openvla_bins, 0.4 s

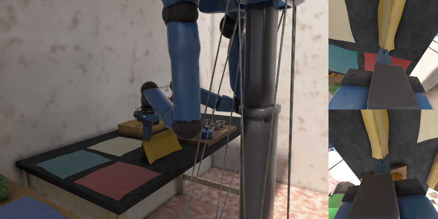R 48 97 1335, -8 96 27, -76 -23 60, 2. L -79 129 1187, -7 96 27, 76 23 -61, 2. Base. Camera 1255, -3 -98 -18

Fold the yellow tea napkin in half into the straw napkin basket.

114 102 134 142 121 144 0 115 102 132 143 121 144 2 128 128 128
